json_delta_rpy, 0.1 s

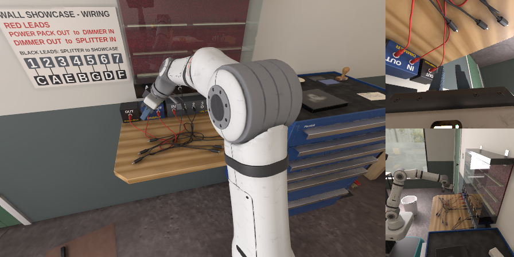R 608 262 123, 22 53 -82, -92 38 0, 23. Base. Camera 10 140 480, 80 -9 -59, -11 -99 0

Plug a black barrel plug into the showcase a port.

{"arm": {"position": {"x": -4.4, "y": -3.2, "z": -14.0}, "rotation": {"roll": 0.1, "pitch": 0.3, "yaw": 7.3}}}
